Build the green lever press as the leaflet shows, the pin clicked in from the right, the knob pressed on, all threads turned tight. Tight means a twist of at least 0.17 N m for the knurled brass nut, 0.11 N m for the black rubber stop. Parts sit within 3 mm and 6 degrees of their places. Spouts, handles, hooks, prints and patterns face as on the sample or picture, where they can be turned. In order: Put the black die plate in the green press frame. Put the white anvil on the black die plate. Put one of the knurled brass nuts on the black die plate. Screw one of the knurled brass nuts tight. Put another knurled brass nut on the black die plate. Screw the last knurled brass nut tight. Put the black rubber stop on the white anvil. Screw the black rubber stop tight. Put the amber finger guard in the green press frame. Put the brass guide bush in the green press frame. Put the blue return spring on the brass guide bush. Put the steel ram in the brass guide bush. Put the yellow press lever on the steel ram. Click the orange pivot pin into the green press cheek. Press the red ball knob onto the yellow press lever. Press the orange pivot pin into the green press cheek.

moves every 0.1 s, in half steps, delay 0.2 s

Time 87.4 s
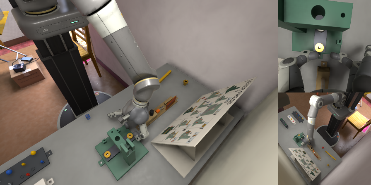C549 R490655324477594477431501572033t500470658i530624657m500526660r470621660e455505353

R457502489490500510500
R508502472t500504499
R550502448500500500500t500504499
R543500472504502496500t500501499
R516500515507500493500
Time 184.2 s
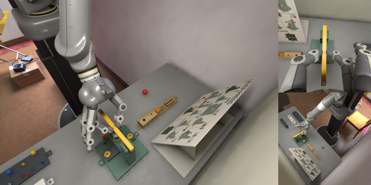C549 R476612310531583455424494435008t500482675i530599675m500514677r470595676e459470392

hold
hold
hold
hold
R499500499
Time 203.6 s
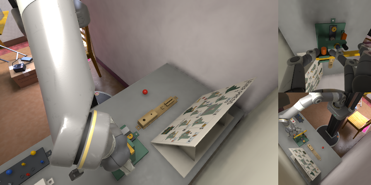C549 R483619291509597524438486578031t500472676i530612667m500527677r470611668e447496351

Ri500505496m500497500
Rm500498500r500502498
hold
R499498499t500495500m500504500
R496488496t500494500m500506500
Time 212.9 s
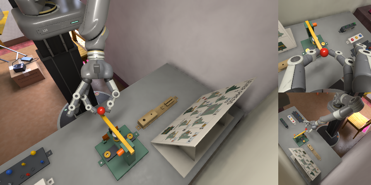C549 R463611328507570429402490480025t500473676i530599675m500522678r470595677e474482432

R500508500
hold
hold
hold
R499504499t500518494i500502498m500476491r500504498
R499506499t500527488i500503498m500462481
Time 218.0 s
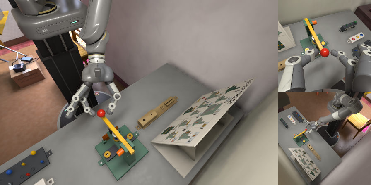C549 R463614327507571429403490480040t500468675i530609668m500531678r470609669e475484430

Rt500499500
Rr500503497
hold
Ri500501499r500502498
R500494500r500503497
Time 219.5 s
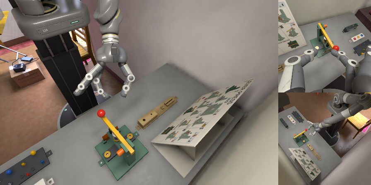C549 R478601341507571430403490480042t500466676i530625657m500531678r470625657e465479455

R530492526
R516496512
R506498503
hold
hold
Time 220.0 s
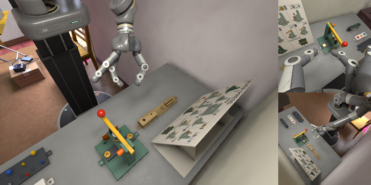C549 R489598351507571429402489480042t500466676i530625657m500531678r470625657e460486471

R498502487500496500500t500495500m500505500
R495506473501494499500t500487500m500513500
R492510451501490496500t500480500m500520500
R492514434501484496500e525452382
R492516428501482496500e523456370
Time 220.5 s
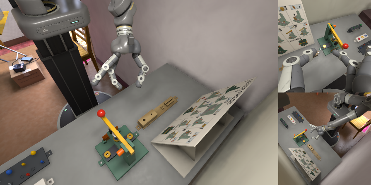C549 R489599345511571430403491476064t500456676i530625657m500543678r470625657e463481461

R493514429503482494500e515462367
R492512431503482494500
R490514429504482496500
R492514428503484497500
R492514425501482496500
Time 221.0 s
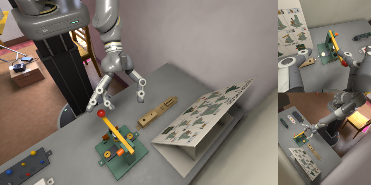C549 R487603327523571434408494462083t500446676i530625657m500552678r470625657e467473433

R490516424503482494500
R489516420503482494500e480506380
R492526422503482494500e487522396
R502542432503484497500
R511554449501490499500
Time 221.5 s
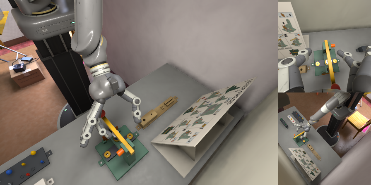C549 R485608306537571440415498447083t500446676i530625657m500552678r470625657e464472400

R512556467
R514542486
R514522500
R510510507
R509504506
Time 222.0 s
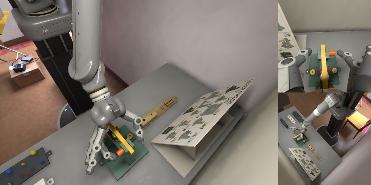C549 R488620296541571443419500442083t500446676i530625657m500552678r470625657e467484384

R509500506
R507500507
R507500507
R507500507e507502510
Rm500495500e506502508
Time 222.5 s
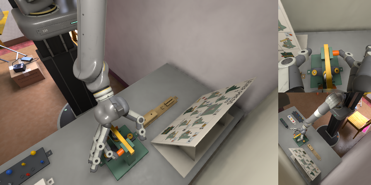C549 R490621298541571442418500442087t500446676i530625657m500556678r470625657e468485385

R504500504m500493500
Rm500491500
Rm500490500
Rm500489500
R506500506m500488500
R509500508
R511500508m500487500
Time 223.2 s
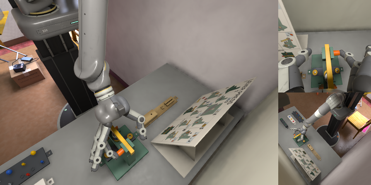C549 R491621298541571442418500442088t500446676i530625657m500557678r470625657e469486386

R514500511m500485500
Rm500483500
Rm500481500
Rm500479499
Rm500478499
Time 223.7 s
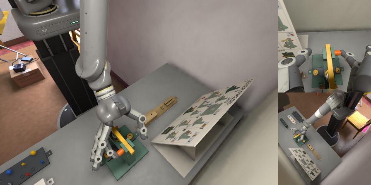C549 R491621299540571442418499442091t500446676i530625657m500560678r470625657e469486387

Rm500476499
Rm500475498
Rm500474498
Rm500473498
Rm500472497
Rm500471497
Rm500470497
hold
R507500507m500469496
R501502501m500469496
R497500497m500470496
R496498496m500473496
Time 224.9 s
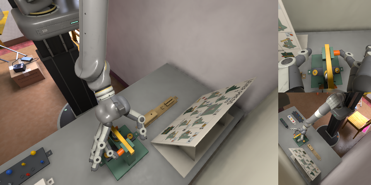C549 R490621298540571442418499443087t500445676i530625657m500556678r470625657e469486387

R496496496
R494484500m500481496e492486500
R494456509m500485497e482462516
R495428517m500489497e468436530
R493412527m500493498e457422542
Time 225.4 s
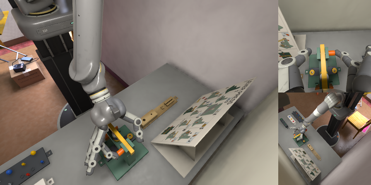C549 R487620296541571443418500442072t500445676i530625657m500541678r470625657e467485383

R489414528m500515502e451422545
R492422526m500520503e450430543
R492436523m500517502e454444536
R495456517m500509501e466462526
R499474510
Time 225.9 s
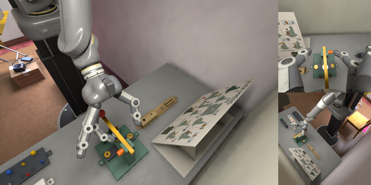C549 R485599302541571442419500442075t500445676i530625657m500543677r470625657e456466394

hold
hold
R500500500
hold
hold
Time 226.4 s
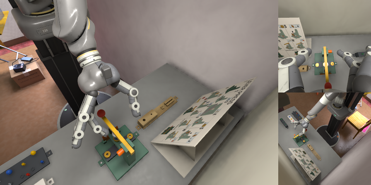C549 R485592305541571442419500442083t500445676i530625657m500552678r470625657e451460398

hold
hold
hold
hold
hold
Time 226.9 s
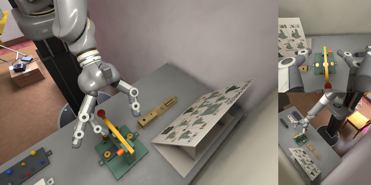C549 R485592305541571443419500442083t500445676i530625657m500552678r470625657e450460398

hold
hold
hold
hold
hold
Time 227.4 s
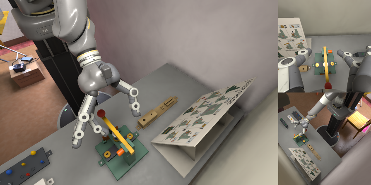C549 R485592305541571443419500442083t500445676i530625657m500552678r470625657e450460398

done
